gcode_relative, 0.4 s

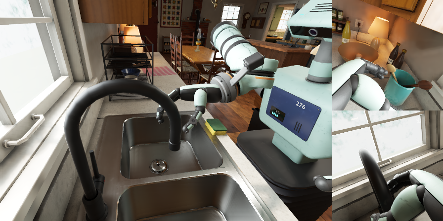R 576 156 1186, 60 61 -51, 72 -70 1, 44, tips 13 11 104, 20 68 105, 6 67 105. L 471 386 1223, 89 -2 -46, 3 -99 11, 81, tips 13 10 103, 18 -89 104, 3 -89 105. Camera 645 400 1355, -18 -85 -50, -98 19 4

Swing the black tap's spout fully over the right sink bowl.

T1 G91 G1 X0.5 Y-0.8 Z0.6 A0.0 B0.0 C0.0 S40.0
T1 M100 (thumb) -0.1 3.2 0.0
T1 M100 (index) 0.0 -3.6 0.1
T1 M100 (middle) 0.0 -3.6 0.1
